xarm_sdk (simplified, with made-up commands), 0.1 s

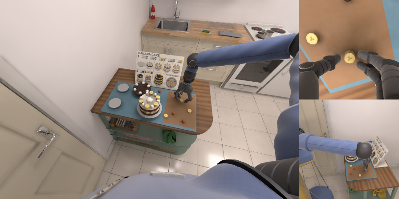R 701 -367 871, -1 -1 -100, 74 67 -1, 40, tips 0 -32 176, 15 30 178, -15 30 178. Base. Head -8 51. Camera 133 -18 1632, 62 -8 -78, -14 -99 0
arm.set_servo_cartesian([701.0, -366.5, 870.7, -179.3, -0.1, 132.3])
arm.set_gripper_position(221)
arm.move_thumb(0.0, -31.8, 176.5)
arm.move_index(15.2, 30.4, 177.7)
arm.move_middle(-15.2, 30.1, 177.9)
base.move(0.0, 0.0, 0.0)
head.move(-7.9, 51.1)

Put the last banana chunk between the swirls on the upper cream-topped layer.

arm.set_servo_cartesian([701.2, -366.4, 864.0, -179.5, 0.0, 132.3])
arm.set_gripper_position(224)
arm.move_thumb(0.0, -32.1, 176.4)
arm.move_index(15.2, 30.9, 177.6)
arm.move_middle(-15.2, 30.5, 177.8)
